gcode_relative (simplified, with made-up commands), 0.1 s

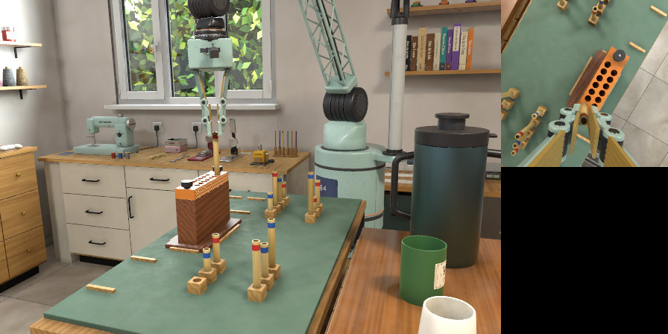R 753 195 311, 1 3 -100, 85 -53 -1, 14. Base. Camera 1357 1271 453, -55 -81 -20, -83 56 -3

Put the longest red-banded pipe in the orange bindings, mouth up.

G91 G1 X-0.1 Y-0.3 Z-21.3 A0.0 B0.0 C0.0 S7.7
